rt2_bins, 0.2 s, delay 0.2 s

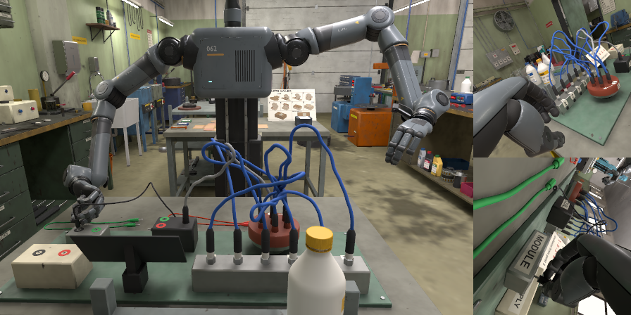R 535 -390 78, 98 1 -22, 0 100 5, 5, tips 17 37 123, 25 59 125, 6 58 124, -13 41 61. L 420 470 222, 17 -39 -90, -82 45 -35, 24, tips 16 -27 124, 25 -67 125, 6 -67 125, -13 -41 66. Base. Camera 1281 106 473, -96 -8 -28, -8 100 -1

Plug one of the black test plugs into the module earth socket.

0 127 127 124 128 128 128 255 128 128 128 128 128 128 128 128 128 128 128 129 128 128 128 128 128 128 192 128 128 128 128 128 128 128 128 128 128 128 128 128 128 128
